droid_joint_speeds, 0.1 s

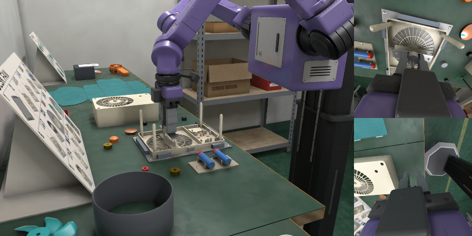R joints 130 51 49 121 82 85 -71, 428 -199 918, 0 0 -100, -97 -26 0, 22. L joints 143 -12 7 104 20 -43 29, 489 154 858, 0 0 -100, 20 -98 0, 29. Torso joints 693. Base. Camera 606 964 1163, -16 -93 -32, -98 17 -1

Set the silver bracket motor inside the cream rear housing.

[0.00, 0.00, 0.00, 0.01, 0.00, 0.00, 0.00, 0.77, -0.05, -0.01, 0.00, 0.00, -0.01, 0.07, -0.02, 1.00, 0.000, 0.000, 0.000, 0.00]
